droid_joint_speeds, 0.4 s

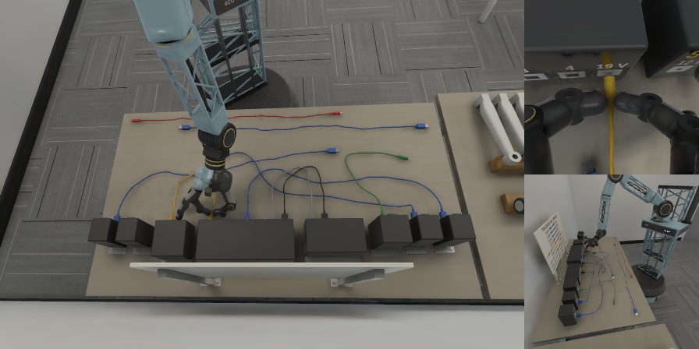R joints 39 58 7 112 24 -34 65, 659 -451 44, 45 -50 -74, -65 -75 12, 4, tips 0 -16 158, 30 94 176, 0 11 161, -30 95 176. Torso joints 569. Base. Camera 992 -383 976, -36 14 -92, 53 85 -7

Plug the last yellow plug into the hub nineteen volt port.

[-0.01, 0.01, -0.01, -0.05, 0.02, 0.03, -0.01, 1.00, 0.000, 0.010, -0.008, 0.000, 0.000, 0.000, 0.000, -0.017, -0.015, 0.000, 0.000, 0.000, 0.000, 0.000, 0.000, 0.000]
